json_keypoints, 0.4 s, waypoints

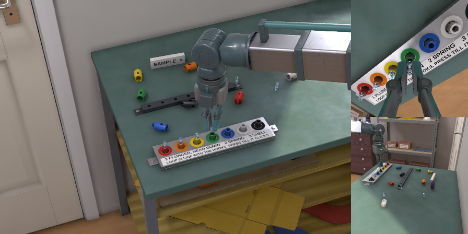R 578 -321 66, 0 0 -100, -91 42 0, 7. Base. Camera 742 738 1059, -5 -74 -67, -99 11 -5
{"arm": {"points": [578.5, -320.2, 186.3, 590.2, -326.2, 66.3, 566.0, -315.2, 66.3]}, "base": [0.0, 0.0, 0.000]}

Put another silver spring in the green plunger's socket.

{"arm": {"points": [577.0, -320.2, 177.7, 587.8, -325.5, 57.7, 565.7, -315.4, 57.7]}, "base": [-0.2, -0.1, 0.000]}
